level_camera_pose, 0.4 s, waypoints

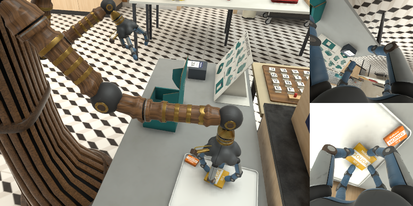R 241 810 619, 0 100 0, 54 0 84, 67, tips 0 -43 177, 38 -1 177, 0 44 177, -41 -1 177. L -92 629 1392, 55 83 7, -83 54 10, 61, tips 0 41 179, 146 0 157, 0 -40 179, -146 0 158. Base. Camera 841, 0 60 80, 100 0 0
R560703405500600500554500584067t500500500i500500500m500500500r500500500 L477657598555583507417554510061t500500500i500500500m500500500r500500500 B500500500

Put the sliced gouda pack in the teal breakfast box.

R554690409501600500557499582046t500504499i490501497m500491497r509501497 Li501500500
